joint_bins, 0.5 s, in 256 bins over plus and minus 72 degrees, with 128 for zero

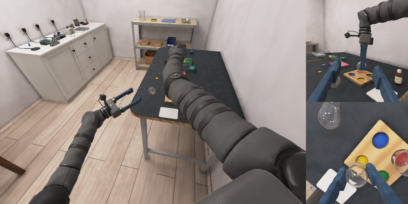R joints 80 -3 80 40 72 110 91, 691 -414 95, 2 6 -100, 29 -96 -6, 39. L joints 38 0 -31 60 130 -56 -84, 653 -156 161, 26 -96 13, -95 -28 -11, 70. Camera 96 -32 632, 67 -29 -68, -39 -92 0

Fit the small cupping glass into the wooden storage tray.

126 129 128 127 130 124 130 72 128 128 128 128 128 128 128 143
